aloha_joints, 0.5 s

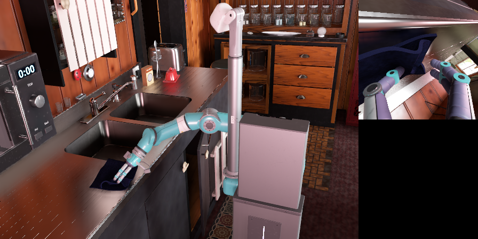R joints -107 73 42 49 42 -140, -255 602 942, -67 43 -60, -74 -41 52, 42, tips 0 -30 121, 10 26 123, -10 26 123. Torso joints 582. Camera -1278 -195 1839, 81 38 -45, 40 -91 -7
[-1.875, 1.272, 0.733, 0.850, 0.734, -2.442, 0.40, 0.000, -0.030, 0.121, 0.010, 0.026, 0.123, -0.010, 0.026, 0.123, 0.582]

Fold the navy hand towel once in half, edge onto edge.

[-1.875, 1.288, 0.693, 0.823, 0.781, -2.427, 0.65, 0.000, -0.048, 0.121, 0.010, 0.035, 0.123, -0.010, 0.035, 0.123, 0.582]
